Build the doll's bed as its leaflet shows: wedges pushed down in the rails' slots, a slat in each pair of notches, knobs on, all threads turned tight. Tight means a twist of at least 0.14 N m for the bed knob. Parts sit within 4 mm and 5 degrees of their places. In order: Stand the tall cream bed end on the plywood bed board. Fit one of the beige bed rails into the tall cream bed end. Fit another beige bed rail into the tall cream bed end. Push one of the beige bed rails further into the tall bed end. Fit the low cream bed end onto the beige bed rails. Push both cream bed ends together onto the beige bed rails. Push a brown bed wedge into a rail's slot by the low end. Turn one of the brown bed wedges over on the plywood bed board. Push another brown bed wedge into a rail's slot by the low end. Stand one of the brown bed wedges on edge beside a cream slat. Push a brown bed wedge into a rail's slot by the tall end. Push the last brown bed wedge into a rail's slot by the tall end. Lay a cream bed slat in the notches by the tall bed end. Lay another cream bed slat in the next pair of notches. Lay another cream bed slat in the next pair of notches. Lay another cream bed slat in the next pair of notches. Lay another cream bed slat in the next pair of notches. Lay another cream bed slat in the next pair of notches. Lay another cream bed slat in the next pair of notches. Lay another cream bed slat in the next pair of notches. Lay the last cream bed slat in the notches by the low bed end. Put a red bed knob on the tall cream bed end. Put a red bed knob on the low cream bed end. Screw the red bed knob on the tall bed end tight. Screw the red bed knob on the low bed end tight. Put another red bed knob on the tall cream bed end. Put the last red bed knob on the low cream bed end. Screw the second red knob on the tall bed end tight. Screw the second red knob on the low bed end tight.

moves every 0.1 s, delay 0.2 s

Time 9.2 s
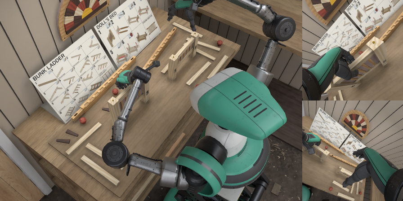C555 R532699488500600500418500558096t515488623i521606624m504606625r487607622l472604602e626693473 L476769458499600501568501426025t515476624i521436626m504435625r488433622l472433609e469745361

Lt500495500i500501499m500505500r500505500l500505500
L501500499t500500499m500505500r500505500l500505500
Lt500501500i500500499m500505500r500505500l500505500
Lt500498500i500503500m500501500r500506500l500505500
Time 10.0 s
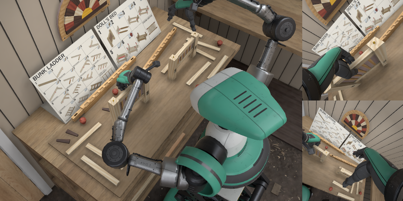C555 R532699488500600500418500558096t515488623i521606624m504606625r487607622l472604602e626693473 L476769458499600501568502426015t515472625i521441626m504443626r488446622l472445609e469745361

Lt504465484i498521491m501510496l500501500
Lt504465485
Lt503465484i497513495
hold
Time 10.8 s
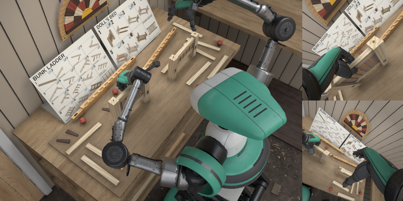C555 R532699488500600500418500558096t515488623i521606624m504606625r487607622l472604602e626693473 L476769458499600501567502426012t517468624i521440626m504443625r488446622l472446609e469745360

hold
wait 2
L499487496500503500500
L497475490500508500500
L494475479500516500500e495495474
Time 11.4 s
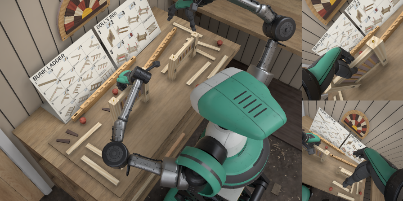C555 R532699488500600500418500558096t515488623i521606624m504606625r487607622l472604602e626693473 L476769458499600501567502426012t516468624i521440626m503443625r488446622l472446609e469745360

L492484468500524500500e494501462
L490491462500528500500
L489495461500529499500
L489497462500529499500
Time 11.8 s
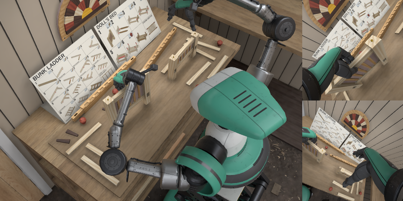C555 R532700488500600500418500558096t515488623i521606624m504606625r487607622l472604602e626693473 L474762450499600501549501413012t517468624i521439626m503443625r488446622l472446609e467745350

L490497462500529500500
L490496462500529500500
L490496462500529499500
L490496462500529499500
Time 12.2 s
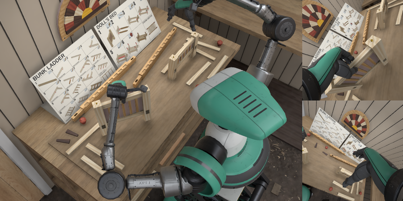C555 R532700488500600500418500558096t515488623i521606624m504606625r487607622l472604602e626693473 L469761434499600501509501400012t517468624i521439626m503443625r488446622l472446609e467750333

L490497462499529500500
L490497464499527500500e503501488
L491497467500526499500e502500492
L492501471500523499500e502501493
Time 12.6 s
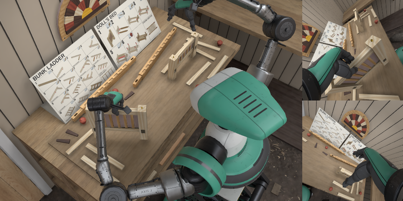C555 R532699488500600500418500558096t515488623i521606624m504606625r487607622l472604602e626693473 L465760417500600501467501406012t517468624i521439626m503443625r488446622l472446609e469753324

L494506476499519500500
L496512484499512500500
L499515492499506500500
L500510497
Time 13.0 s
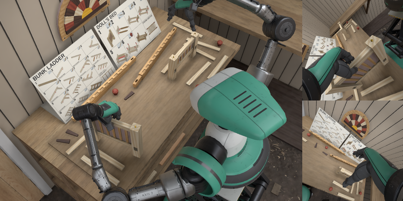C555 R532699488500600500418500558096t515488623i521606624m504606625r487607622l472604602e626693473 L461761405500600501438501422012t517468624i521439626m503443625r488446622l472446609e470753320

L501503499
hold
hold
hold
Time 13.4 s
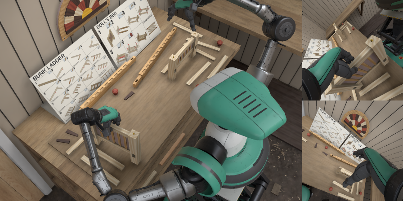C555 R532699488500600500418500558096t515488623i521606624m504606625r487607622l472604602e626693473 L461766403501600500433501425012t517468624i521439626m503443625r488446622l472446609e471755319

hold
hold
L501497500
hold
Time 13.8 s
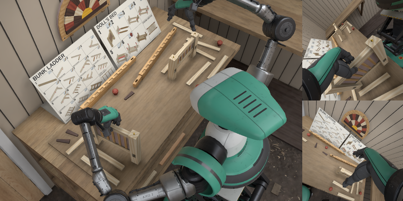C555 R532699488500600500418500558096t515488623i521606624m504606625r487607622l472604602e626693473 L461766403501600500434500425012t517468624i521439626m503443625r488446622l472446609e471755319

hold
hold
L501500498502504499500
L502502497504507499500
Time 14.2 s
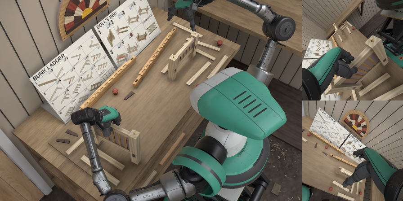C555 R532699488500600500418500558096t515488623i521606624m504606625r487607622l472604602e626693473 L461766403501600500434500425012t517468624i521439626m503443625r488446622l472446609e471755319

L501503497503505499500
L501504499501502500500
L501503500
L501502500
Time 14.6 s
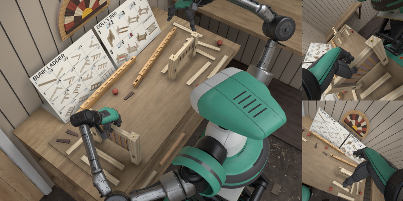C555 R532699488500600500418500558096t515488623i521606624m504606625r487607622l472604602e626693473 L461767402502600504429504430012t517468624i521439626m503443625r488446622l472446609e471756318

L500501500
L500501500
L501501500
L501502500
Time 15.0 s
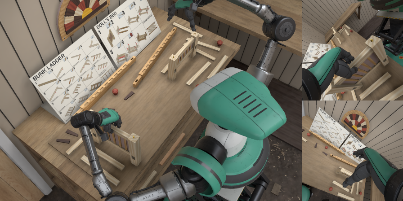C555 R532699488500600500418500558096t515488623i521606624m504606625r487607622l472604602e626693473 L461769402502600504429504430012t517467624i521439626m503443625r488446622l472446609e471757318

hold
hold
Rm500499500
Ri498500500m500485500r500492501l500499501
Ri496500500m500453485r500462496l502480507
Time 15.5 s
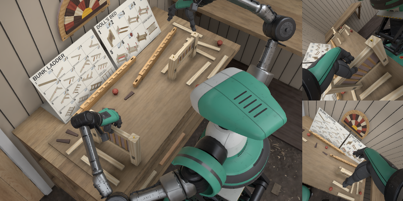C555 R532699488500600500418500558096t515488623i521606624m504606625r487607622l472604602e626693473 L461769402502600504429504430012t517467624i521439626m503443625r488446622l472446609e472757317

Ri495500500m501444465r502437471l505448499
Rm502457453r502445450l507437472
Ri498500500m502481463r502472451l505457452
Rr501495472
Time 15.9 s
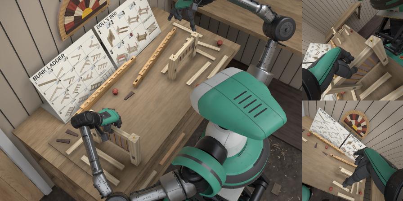C555 R532699488500600500418500558077t515488623i517605624m505554602r488554607l475568608e626693473 L461769402502600504429504430012t517467624i521439626m503443625r488446622l472446609e472757317

Rl500500481
Rr500501497
Rr500500498l501500498
R502499502
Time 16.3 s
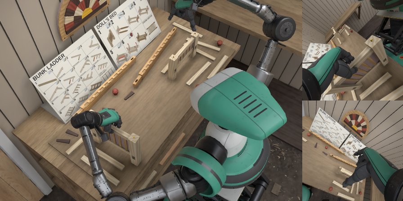C555 R532699488500600500419500558072t515488623i516605624m506543575r490540568l478539561e626693473 L461769402502600504429504430012t517467624i521439626m503443625r488446622l472446609e472757317

R506498506501500501500
R512496510502499502500e510505500
R516495514503499502500e514506500
R520495517504499503500e517508501
R524495520504498503500e520512502
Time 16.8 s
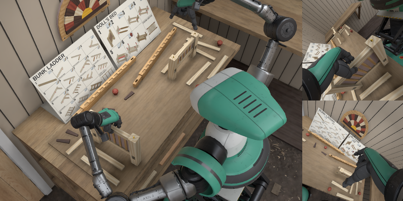C555 R535699490498600501418498557072t515488623i516605624m506543575r490540566l479539560e629694474 L461769402502600504429504430012t517467624i521439626m503443625r488446622l472446609e471757317

R528496523504497503500e521515502
R530497525505497503500e523518503
R532499526506496504500e524522504
R533503526507495504500e524526505
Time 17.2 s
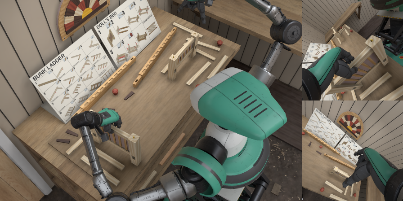C555 R545697499493600506417491555072t515488623i516605624m506543575r490540566l479539560e637699475 L461769402502600504429504430012t517467624i521439626m503443625r488446622l472446609e472757317

R532506527507494504500e522529507
R528509526507493504500e519531509
R524514526506493503500e516534510
R519520525505493503500e511536513
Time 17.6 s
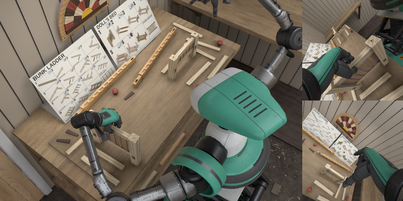C555 R558698511486598515414480547072t515488623i516605624m506543575r490540566l479539560e647710477 L461769402502600504429504430012t517467624i521439626m503443625r488446622l472446609e471757317

R512524524503493503500e507537514
R503530522500495503500e501536516
R494536520495498502500e494534518
R484539516491500501500e488530519
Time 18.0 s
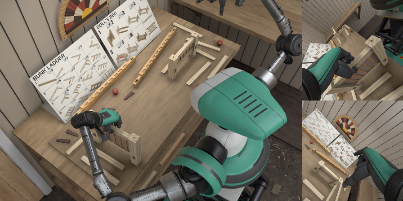C555 R566706522478596520411472535072t515488623i516605624m506543575r490540566l479539560e652726483 L461769402502600504429504430012t517467624i521439626m503443625r488446622l472446609e472757317

R477541511488502499500e484526519
R471540505487503498500e481523520
R466538499488502497500
R462535494490502495500e474515518
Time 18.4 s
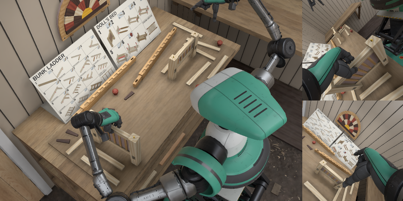C555 R560722528476597508411475538072t515488623i516605624m506543575r490540566l479539560e648740491 L461769402502600504429504430012t517467624i521439626m503443625r488446622l472446609e472757317

R459532489492501494500e471510517 Le500498499
R458527485494501494500e471504516
R458523481497501493500e470500514
R460520480499501492500e470494512
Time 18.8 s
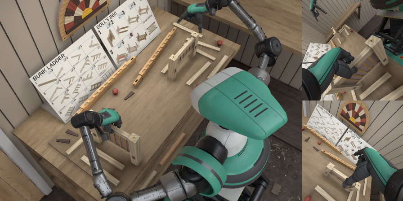C555 R544737525482598494411487543072t515488623i516605624m506543575r490540566l479539560e637746498 L461769402502600504429504430012t517467624i521439626m503443625r488446622l472446609e472756317

R464517480502501492500e472490509
R468515480504502492500e473488507 Le500500499
R472513481505502492500e475485505
R476511483506502492500e477484503 Le500505500
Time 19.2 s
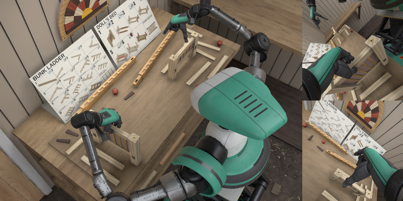C555 R528746517494600493410498544072t515488623i516605624m506543575r490540566l479539560e624744503 L461769402502600504429504430012t517467624i521439626m503443625r488446622l472446609e472756317

R479508485507503493500e479483501 Le500505500
R483507488508503494500e481485500
R486504491508503495500e485482498
R490504493508503496500e488482497
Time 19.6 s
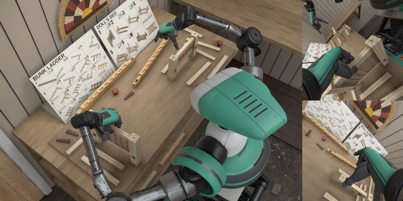C555 R517751510506600502412504548072t515488623i516605624m506543575r490540566l479539560e613738505 L461770402502600504429504430012t517467624i521439626m503443625r488446622l472446609e472757317

R492504495507504496500e490485497
R494502497507503497500e490488497
R495500499506503498500e492489497
R497500499505502498500e496492498
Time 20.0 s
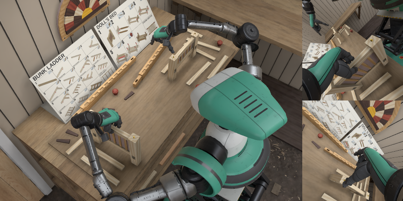C555 R513753507513598513415504553072t515488623i516605624m506543575r490540566l479539560e608730504 L461770402502600504429504430012t517467624i521439626m503443625r488446622l472446609e472757317

R498500500503501499500
R499501500502501499500
hold
hold
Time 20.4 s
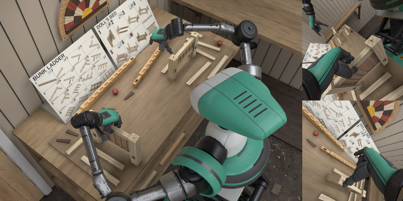C555 R511753507516597520417502556072t515488623i516605624m506543575r490540566l479539560e605727503 L461769402502600504429504430012t517467624i521439626m503443625r488446622l472446609e472757317

R499485499t500502500i500499500
R498470499501501499500t500507502i499493502e492486495
R491460496503502498500t500512501i500489501e482478491
R482458491503502498500t500514500i500485499e472474487
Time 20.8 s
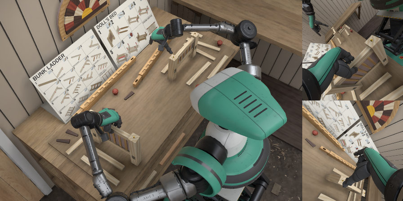C555 R511751507516597520417502556071t515488623i516605624m506543575r490540566l479539560e604726502 L461769402502600504429504430012t517467624i521439626m503443625r488446622l472446609e472757317

R469469484503502498500t500511497i500488495
R459486479504502498500t500509492i500489488
R457508479504502497500t500511485i500488484
R462525481504502497500t501510485i501490487
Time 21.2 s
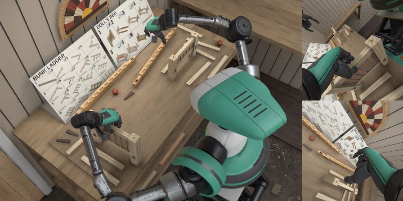C555 R504735503520595523419502559048t515503624i515589624m506543575r490540566l479539560e593716497 L461769402502600504429504430012t517467624i521439626m503443625r488446622l472446609e471757317

R470539485503503498500t501511489i501490493e472506492
R478547489503502499500t501512495i501492498e479509496
R484551492503502499500t500505498i501497499m500500499r500500499l500500499e484513499
R488553493503502499500t500500499i500499500e484516500
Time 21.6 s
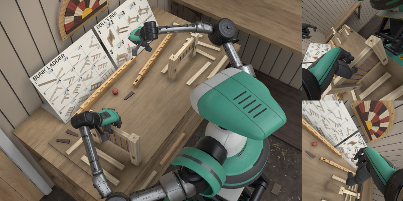C555 R488744495525593528422502562028t516516608i516575608m506543575r490540566l479539560e576715491 L461770402502600504429504430012t517467624i521439626m503443625r488446622l472446609e471757317

R489553494503502498500t500501500i500498501e485518500
R489552494503501498500t500501500e483517498
R489553494502502498500t500502500r500500501e482520497
R490551495502502499500t500502500i500497499e481519495
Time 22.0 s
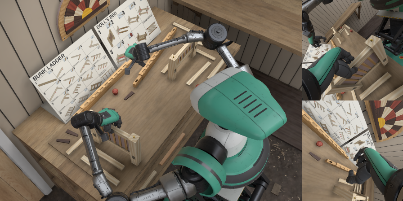C555 R482766492528591531423501564021t516521606i517571607m506543574r490540566l479539559e568722491 L461770402502600504429504430012t517467624i521439626m503443625r488446622l472446609e472757317

R490554494503502498500t501509498i502491496m500500498r500500498l500501498e479523493
R489551494503502498500t500501500i500499499m500500501r501500500l500500501e479523491
R490549495502501499500t501500501i500503501m500500501r500500501l500500501e480522490
R492547495502501499500t500497501r500500501e483522490
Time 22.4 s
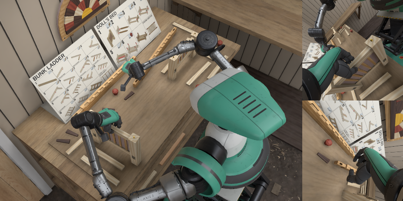C555 R478789490532589534425501567015t517525606i517566607m506543573r490540566l479539559e560730488 L461769402502600504429504430012t517467624i521439626m503443625r488446622l472446609e471757318

R494540497502501500500e487520492
R496535498501501500500e489518493
R498529499
R499522499
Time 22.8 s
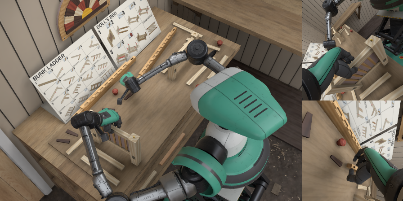C555 R474808488534587536427500568016t517525606i517569608m506543574r490540566l478539560e552740484 L461770402502600504429504430012t517467624i521439626m503443625r488446622l472446609e472757317

R500512500
hold
hold
hold
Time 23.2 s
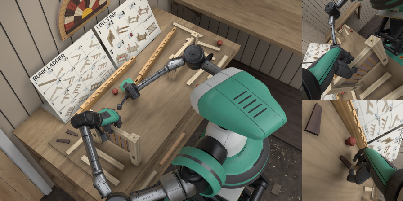C555 R473818487534587536427500569016t517525606i517569608m506543574r490540566l478539560e550745483 L461770402502600504429504430012t517467624i521439626m503443625r488446622l472446609e472757317

hold
R500500500501499500500
R499502500501498500500
R498504500500498500500
R498505500500498500500
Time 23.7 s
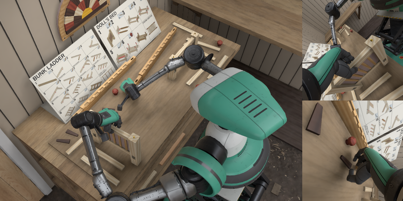C555 R473818487534587537426500568016t517525606i517569608m506543574r490540566l478539560e550745483 L461770402502600504429504430012t517467624i521439626m503443625r488446622l472446609e472757317

R499505499501497500500
R499505499
R499504500500498500500
R499503500
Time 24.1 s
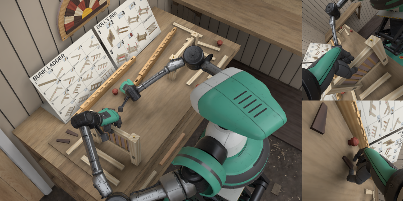C555 R473821487532586539424499565016t517525606i517569608m506543574r490540566l478539560e550746482 L461770402502600504429504430012t517467624i521439626m503443625r488446622l472446609e472757317

R500504500
R500504500
R500503500
R500500500 L500498500
